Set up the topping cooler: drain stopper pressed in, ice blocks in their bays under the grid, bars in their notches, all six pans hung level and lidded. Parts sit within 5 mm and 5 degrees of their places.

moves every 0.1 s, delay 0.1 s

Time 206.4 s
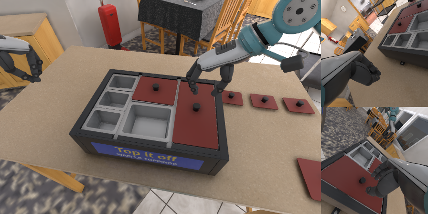C550 R530568320498600498403498523034t515522624i521571625m504571625e611523278 L411564331500600500443500418000t513459623i522452625m504449625e366529249 E500550

R546511476500499499500
R546511476
R546511476
R546511476
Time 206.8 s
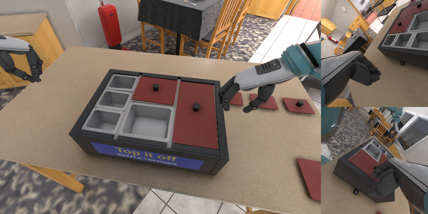C550 R553573309498600499402498522034t515522624i521571625m504571625e627530256 L411564331500600500443500418000t513459623i522452625m504449625e366529249 E500550

R546511476500500499500
R546510477
R546510476
R547510476
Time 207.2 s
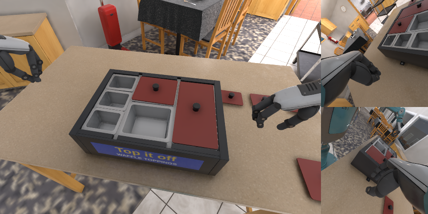C550 R573578298498600500402499522034t515522624i521571625m504571625e633533235 L411564331500600500443500418000t513459623i522452625m504449625e366529249 E500550

R547511476500499499500
R546511476e500506462
R546511476e499507465
R546510477e497507468
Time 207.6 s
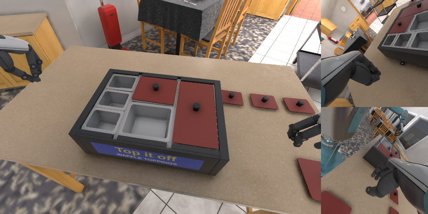C550 R593582288499600500402499521034t515522624i521571625m504571625e634535217 L411563331500600500443500418000t513459623i522452625m504449625e366529249 E500550

R546510476500500499500 Lt501498499
R544514477
R538524481
R531532485 Lt501498500
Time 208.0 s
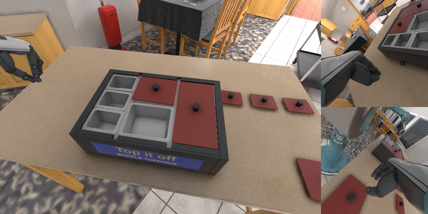C550 R610588280499600500402499521034t515522624i521571625m504571625e632537209 L411564331500600500443500418000t513459622i522452625m504449625e366529249 E500550

R519533490
R507528496 Li500499500
R501517500500499499500
R500506501
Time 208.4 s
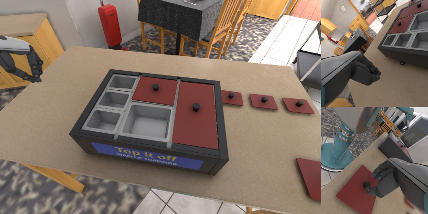C550 R616601276499600500402499521034t515522624i521571625m504571625e632537207 L411564331500600500443500418000t513459623i522452625m504449625e366529249 E500550

R500501500500500499500
hold
hold
hold
R500505500t500505500i500496500m500495500
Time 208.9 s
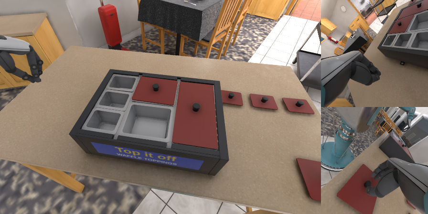C550 R616601276500600500402500521034t515522624i521571625m504571625e632537207 L411564331500600500443500418000t513459623i522452625m504449625e366529249 E500550

R500510500
R500514500t500505500i500496500m500495500
R500515500t500504500i500496500m500495500
R500510500t500504500i500496500m500495500
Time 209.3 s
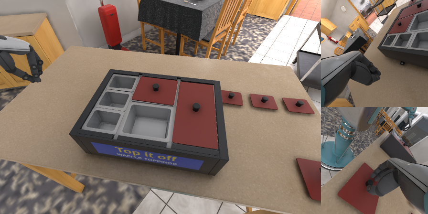C550 R616606276500600500402500521024t515527624i521567625m504566625e632537208 L411564331500600500443500418000t513459623i522452625m504449625e366529249 E500550

Ri500496500m500495500
Rt500503500i500496500m500495500
Rt500504500i500496500m500495500
Rt500499500i500495500m500495500 Li501498500
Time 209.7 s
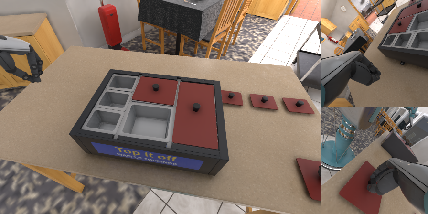C550 R616607276500600500402500521017t515530624i521563625m504561625e632537209 L411564331500600500443500418000t513459623i522452625m504449625e366529249 E500550

Rt500503499i500498499m500499499
Rt501509497i500495498m500499498
Rt502517495i500493497m500498498 Li500497501
R500497500m500496498
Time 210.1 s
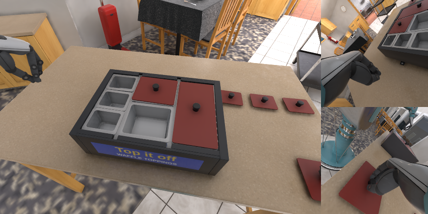C550 R616607276500600500402500521014t515531624i521560625m504559625e632537209 L411564331500600500443500418000t513459623i522452625m504449625e366529249 E500550

R500485500t501511497
R498471501t500508498i499494498m500497499e498502492
R493461502e498503494 Li500499500
R487459503t501509497i499493498
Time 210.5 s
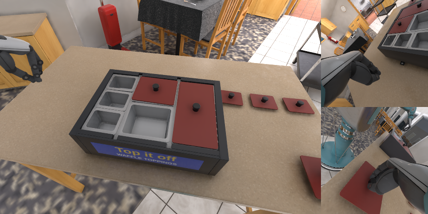C550 R616599276500600500402500521011t515533624i521560625m504559625e631537206 L411564331500600500443500418000t513458623i522451625m504449625e366529249 E500550

R479463505t501511497i499492498m501496499
R471469508t501513496i500491497
R461476511
R453481513500499501500t501514496i500490497m500495498
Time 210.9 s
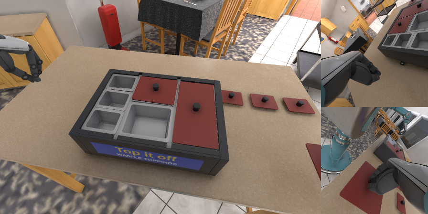C550 R608585278501600500402501521011t515533624i521560625m504559625e632536207 L411564331500600500443500418000t513459623i522452625m504449625e366529249 E500550

R449485513
R448488513
R447489514
R447489514500499501500
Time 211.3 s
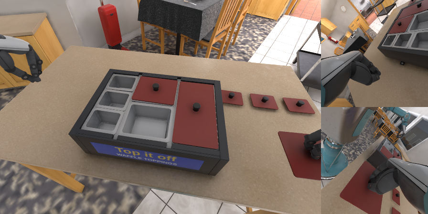C550 R584577284501600500402501520011t515534624i522560625m504559625e634534219 L411564331500600500443500418000t513459623i522452625m504449625e366529249 E500550

R448489514
R448489514
R447489514
R447489514501499501500e489489553
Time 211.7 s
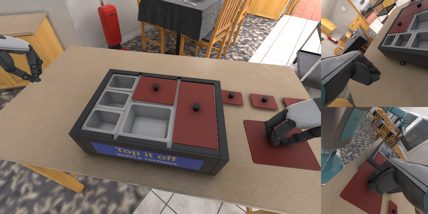C550 R561573290501600499402501519011t515534624i522560625m504559625e633532240 L411564331500600500443500418000t513459623i522452625m504449625e366529249 E500550

R447489514e483485554
R448489514
R448489514
R448489515500499501500
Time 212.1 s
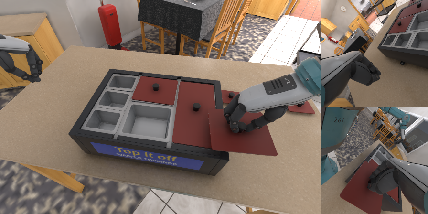C550 R541568295500600500402501518011t515534624i522560625m504559625e627527257 L411564331500600500443500418000t513459623i522452625m504449625e366529249 E500550

R447488515
R447489514e459483543 Lt501499499
R448489514e458482537
R448489514501499500500e454485534
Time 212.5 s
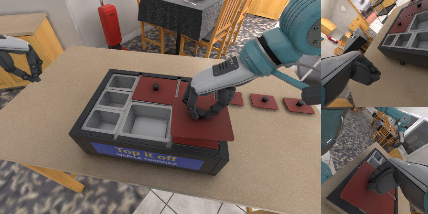C550 R516563302500600499401500517010t515534624i522560625m504559625e606519282 L411564331500600500443500418000t513459623i522452625m504449625e366529249 E500550

R449493515e453489530
R451499514e455494525 Li501498501
R461514511t503513496i498490496e464503519
R473527508e476510513
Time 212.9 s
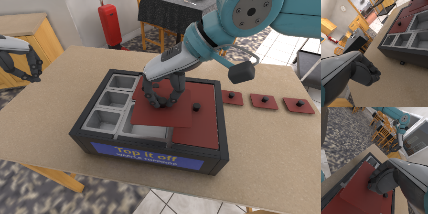C550 R495562307501600500401501516010t515534624i522560625m504559625e588517293 L411564331500600500443500418000t513459622i522451625m504449625e366529249 E500550

R486532506e488514508 Lt501498500
R495529503e497513504 Lt502484494i499509496m501505497
R500518501 Lt505470485i498519490m501510494
Lt505467480i497521487m501512492
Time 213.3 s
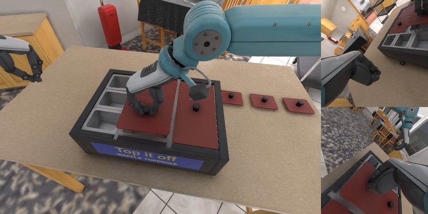C550 R489574309500600500401500516010t516533624i520560625m504558625e584522296 L411564331500600500443500418000t513456622i523453625m504449625e366529249 E500550

R500501501 Lt505476487i499514492m501509495
Lt504485492i502507496m500507496
Rt500514495 Lt503494496i504502499m498506497
Lt502502500i504497502m499503499
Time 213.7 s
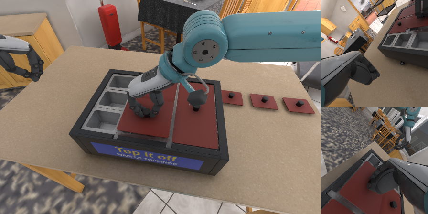C550 R489575309500600500401500516010t516533624i520560625m504558625e584522296 L411564331500600500443500418000t510452620i520455623m504446626e366529249 E500550

Lt500507502i501491504m500501500
hold
R500500500
R500503500 Li499500501
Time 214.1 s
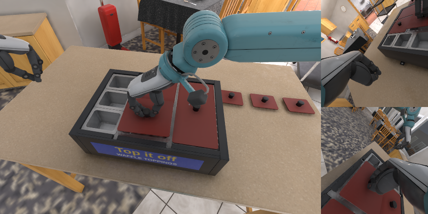C550 R489575309500600500401500516010t515533624i520560625m504558625e584522296 L411564331500600500443500418000t512456621i524449626m503447626e366529249 E500550

R501507500 Lt501487494i498511495m501506497
R501508499 Lt504472485i496521489m501511494
R500507499 Lt506466479i496524485m501514492
R500506500 Lt505475486i498513492m501511494
